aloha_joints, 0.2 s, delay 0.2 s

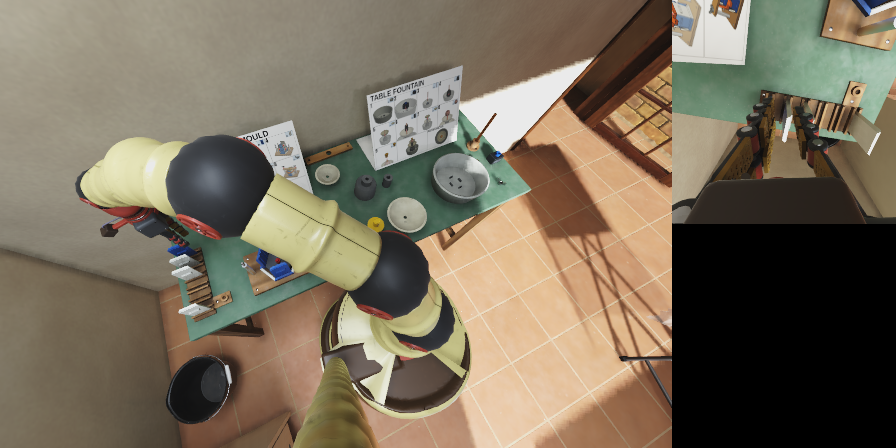R joints -55 29 23 72 0 56 122, 422 557 192, 0 0 -100, -92 -38 0, 23. Torso joints 255. Camera 35 183 903, 40 -11 -91, -26 -97 1
[-0.958, 0.500, 0.401, 1.261, 0.002, 0.978, 2.138, 0.17, 0.255]

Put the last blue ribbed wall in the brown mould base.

[-0.977, 0.683, 0.357, 1.089, 0.006, 0.997, 2.373, 0.17, 0.255]
